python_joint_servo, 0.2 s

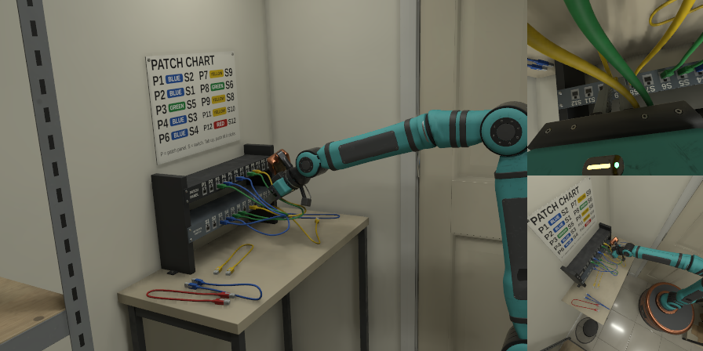R joints -5 3 104 3 22 -4, 845 74 119, 77 9 -63, -11 99 0, 13. Camera -175 1374 599, 60 -76 -23, -79 -61 -6
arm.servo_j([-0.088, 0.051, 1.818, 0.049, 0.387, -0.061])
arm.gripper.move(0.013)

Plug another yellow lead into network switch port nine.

arm.servo_j([-0.089, 0.061, 1.806, 0.045, 0.389, -0.056])
arm.gripper.move(0.000)
